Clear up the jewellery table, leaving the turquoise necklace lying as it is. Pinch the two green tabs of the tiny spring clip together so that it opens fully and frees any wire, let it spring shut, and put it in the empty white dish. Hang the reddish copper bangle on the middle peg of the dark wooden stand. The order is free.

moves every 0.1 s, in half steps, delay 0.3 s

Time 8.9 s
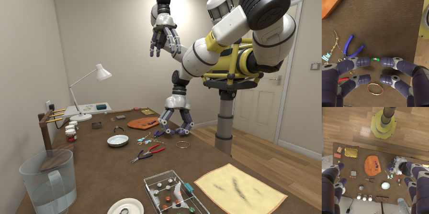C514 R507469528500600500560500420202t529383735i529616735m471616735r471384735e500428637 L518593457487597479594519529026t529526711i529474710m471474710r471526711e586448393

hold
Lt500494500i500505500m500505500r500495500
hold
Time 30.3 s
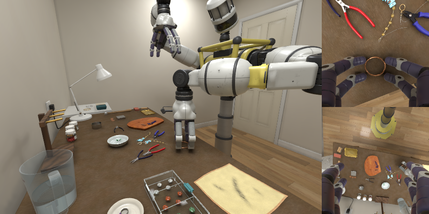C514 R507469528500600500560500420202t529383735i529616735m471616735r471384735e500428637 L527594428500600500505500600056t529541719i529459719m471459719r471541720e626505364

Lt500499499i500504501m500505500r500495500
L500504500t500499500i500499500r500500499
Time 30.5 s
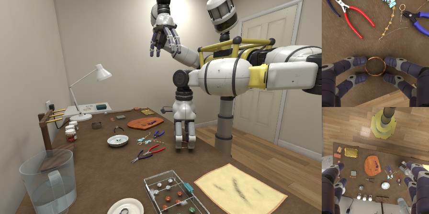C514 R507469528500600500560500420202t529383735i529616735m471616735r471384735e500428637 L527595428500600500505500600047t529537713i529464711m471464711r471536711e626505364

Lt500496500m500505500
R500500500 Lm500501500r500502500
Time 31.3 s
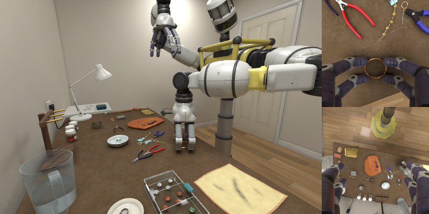C514 R507469528500600500560500420202t529383735i529616735m471616735r471384735e500428637 L527596428500600500505500600042t529534710i529467710m471469710r471533710e626506364

L500476500
L499466502497502500500
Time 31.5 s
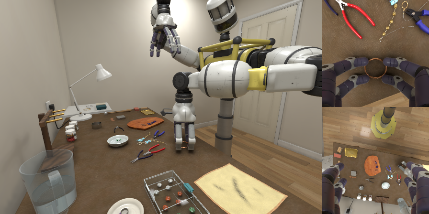C514 R507469528500600500560500420202t529383735i529616735m471616735r471384735e500428637 L527596428500600500505500600041t530534710i529467710m471470710r471532710e626506364

L496454502495504503500
L489442501492506504500
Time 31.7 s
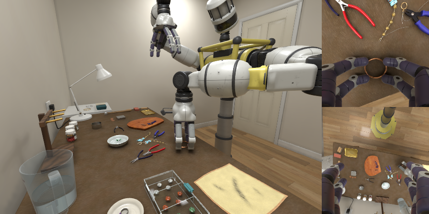C514 R507469528500600500560500420202t529383735i529616735m471616735r471384735e500428637 L527595428500600500505500600041t530534711i529467710m471470710r471532710e626505364

L474430500488512506500
L452426500483516509500e453466514
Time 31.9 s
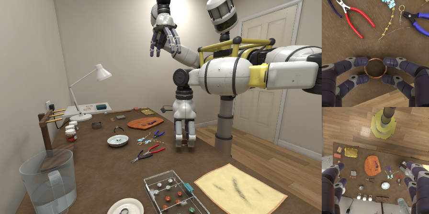C514 R507469528500600500560500420202t529383735i529616735m471616735r471384735e500428637 L527590428499600499506501600041t530534711i529467710m471470710r471532710e626503364

L428436501479518511500e438468520
L410450501474522513500e428474527
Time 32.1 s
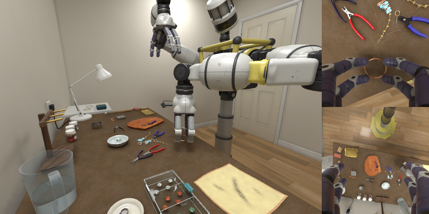C514 R507468528500600500560500420202t529383735i529616735m471616735r471384735e500428637 L525583428496600495509505599041t530534711i529467710m471470710r471532710e624501364

L400464498473522515500
L397470498475522516500
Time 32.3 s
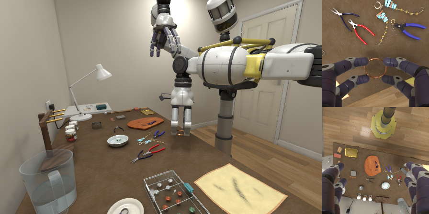C514 R507468528500600500560500420202t529383735i529616735m471616735r471384735e500428637 L519575428491599489515512598041t530534711i529467710m471470710r471532710e618497366

L397472498474522517500
L397472498472524519500
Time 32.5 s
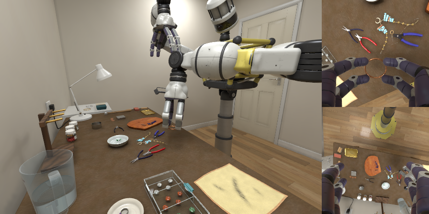C514 R507468528500600500560500420202t529383735i529616735m471616735r471384735e500428637 L511571428487598483521519596041t530534711i529467710m471470710r471532710e613496368

L397472498474524520500
L396472497474524520500
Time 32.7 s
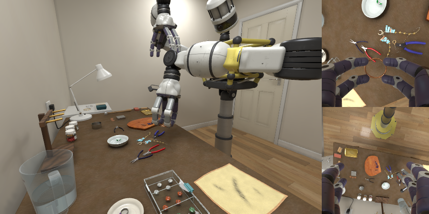C514 R507469528500600500560500420202t529383735i529616735m471616735r471384735e500428637 L499568427481595476528529592041t530534711i529467710m471470710r471532710e606494372

L400474495474524520500
L400474498475524521500
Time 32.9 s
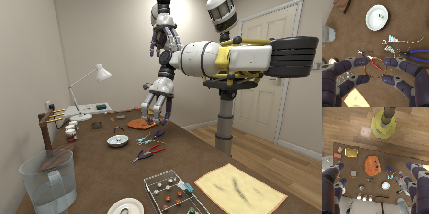C514 R507468528500600500560500420202t529383735i529616735m471616735r471384735e500428637 L485564426471590467535542584041t530534711i529467710m471470710r471532710e596492377

L400476498475524521500
L397474495473524522500e475492519
